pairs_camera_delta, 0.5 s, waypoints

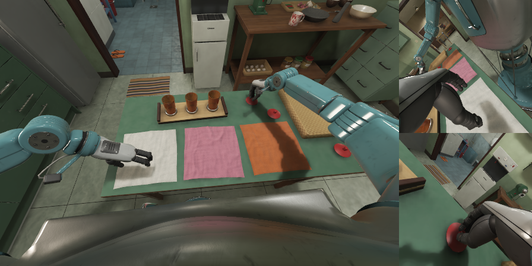R 293 -196 733, 0 51 86, -20 -84 50, 5, tips 16 35 124, 21 54 125, 4 57 125. L -222 104 453, 0 50 86, -100 8 -5, 75, tips 15 -1 124, 21 -91 125, 4 -91 125. Base. Camera 1346, 0 -51 -86

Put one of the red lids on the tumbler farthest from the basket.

R: position x=-7 y=-20 z=-38 grip=-5 thumb thumb_x=+1 thumb_y=+6 thumb_z=-2 index index_x=-1 index_y=-3 index_z=-1 middle middle_x=+0 middle_y=-3 middle_z=-1 | L: grip=+1 thumb thumb_x=+0 thumb_y=+0 thumb_z=+0 index index_x=+0 index_y=+1 index_z=+0 middle middle_x=+0 middle_y=+0 middle_z=+0 | base forward=+0 left=+0 turn_left=+0.0
